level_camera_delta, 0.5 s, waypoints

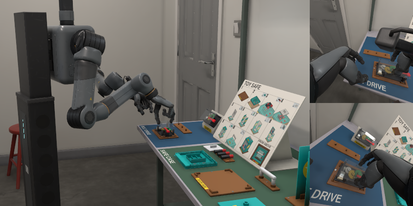R 48 442 1615, 3 100 1, 100 -3 7, 27, tips 17 17 124, 26 76 125, 6 45 63, -13 42 57. L -44 420 1717, 39 82 -43, -66 -7 -74, 21, tips 17 -20 124, 26 -72 125, 6 -44 74, -13 -40 66. Base. Camera 508, 0 21 98, 100 0 0

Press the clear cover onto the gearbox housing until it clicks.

R501509500500499501485t502512498i499489498m500500500r500500500 L500500500500500500501t500500500i500500500m500500499r500499499 B500500500
